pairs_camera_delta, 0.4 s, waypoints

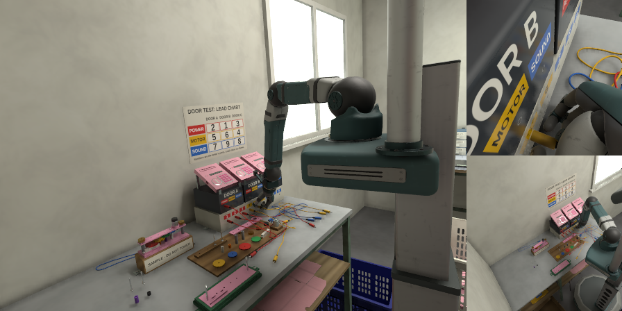R 122 268 1261, -60 77 22, 67 32 67, 12, tips 17 28 107, 18 66 107, 7 44 70. Camera 527, -10 -98 -18

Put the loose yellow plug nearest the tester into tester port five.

position x=+19 y=-17 z=-12 rotation rx=+0.2 ry=+2.0 rz=+0.4 grip=+32 thumb thumb_x=-1 thumb_y=-23 thumb_z=+17 index index_x=-2 index_y=+21 index_z=+16 middle middle_x=+0 middle_y=-1 middle_z=+4
